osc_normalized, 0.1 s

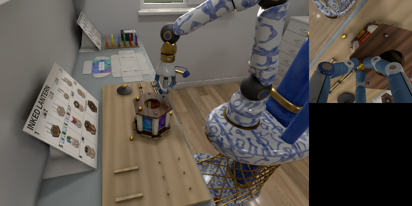R 404 -124 178, 5 9 -99, 96 26 7, 9, tips 0 -11 145, 11 7 145, -11 7 145. Base. Camera 584 487 639, -17 -75 -64, -98 19 3

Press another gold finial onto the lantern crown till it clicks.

[-0.002, 0.001, -0.019, 0.000, 0.000, 0.000, 0.67, 0.000, 0.000, 0.000, 0.000, 0.000, 0.000, 0.000, 0.000, 0.000, 0.000, 0.000, 0.000]
